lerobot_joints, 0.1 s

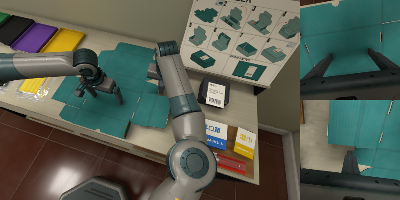R joints 92 20 -90 48 91 -92 28, 797 -228 17, 0 0 -100, 0 100 0, 0. L joints 99 11 -102 75 101 -82 62, 682 11 15, 1 0 -100, 0 100 0, 127. Torso joints 538. Base. Camera 446 -273 629, 42 12 -90, 29 -96 0
{"right_j1.pos": 91.9, "right_j2.pos": 20.3, "right_j3.pos": -90.1, "right_j4.pos": 48.5, "right_j5.pos": 90.8, "right_j6.pos": -91.6, "right_j7.pos": 28.1, "right_grip.pos": 0, "left_j1.pos": 99.1, "left_j2.pos": 11.2, "left_j3.pos": -102.4, "left_j4.pos": 74.8, "left_j5.pos": 101.1, "left_j6.pos": -82.0, "left_j7.pos": 61.9, "left_grip.pos": 100, "t1.pos": 538.1, "forward.pos": 0.0, "left.pos": 0.0, "turn_left.pos": 0.0}

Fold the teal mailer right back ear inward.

{"right_j1.pos": 91.7, "right_j2.pos": 19.3, "right_j3.pos": -89.8, "right_j4.pos": 48.1, "right_j5.pos": 90.6, "right_j6.pos": -91.6, "right_j7.pos": 28.5, "right_grip.pos": 0, "left_j1.pos": 97.7, "left_j2.pos": 11.1, "left_j3.pos": -103.1, "left_j4.pos": 74.8, "left_j5.pos": 100.4, "left_j6.pos": -81.0, "left_j7.pos": 61.5, "left_grip.pos": 100, "t1.pos": 536.9, "forward.pos": 0.0, "left.pos": 0.2, "turn_left.pos": 0.0}
